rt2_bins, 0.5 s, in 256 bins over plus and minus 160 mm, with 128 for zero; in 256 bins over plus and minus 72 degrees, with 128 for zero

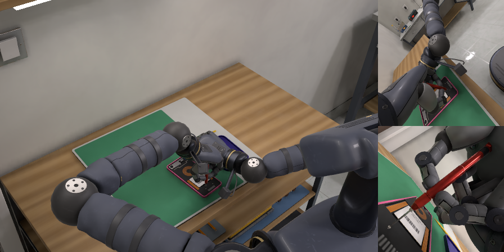R 608 68 836, 73 24 -64, 46 51 73, 0, tips 35 65 102, 20 42 63, 5 40 64, -10 38 59, -22 37 55. L 474 76 852, 4 5 -100, -14 99 5, 0, tips 17 -34 107, 19 -54 108, 6 -45 63, -10 -43 56, -22 -42 51. Base. Camera -283 470 1796, 69 -31 -66, -39 -92 2

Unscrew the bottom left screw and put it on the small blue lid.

0 128 128 128 128 128 128 255 128 128 128 128 128 128 128 128 128 128 128 128 128 128 128 128 129 127 129 128 151 255 128 127 127 128 129 128 128 128 128 128 128 128 128 128 128 128 128 128
